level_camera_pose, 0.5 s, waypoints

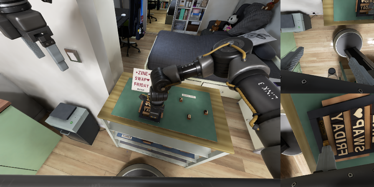R 82 594 323, 0 100 0, 27 0 96, 0. L -266 186 287, 0 100 1, 85 0 -53, 110. Camera 636, 0 77 64, 100 0 0
R521649331500600500527500596000 L433547322500600501585500447110

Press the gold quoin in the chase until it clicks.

R520653330500600500527500596000 L433547322500600500585500447110
